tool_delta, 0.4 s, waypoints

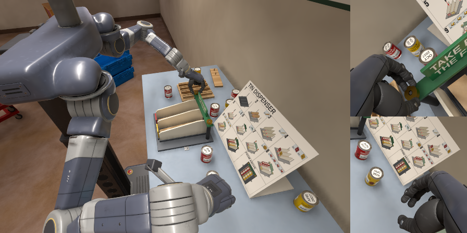R 59 478 169, 0 100 0, 76 0 64, 21, tips 15 29 124, 24 65 126, 7 65 126, -10 40 66, -22 39 60. L 89 577 792, 0 100 0, -100 0 -7, 18, tips 17 -30 124, 24 -63 125, 6 -63 124, -10 -40 63, -21 -39 57. Base. Camera 720, -4 69 72, 100 5 0

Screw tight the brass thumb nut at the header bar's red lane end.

R501500500i500500500m500500500r500500499l501500500 L499500500500500550485t501469487i498517494m500515494r500500495l500499496 B500500500
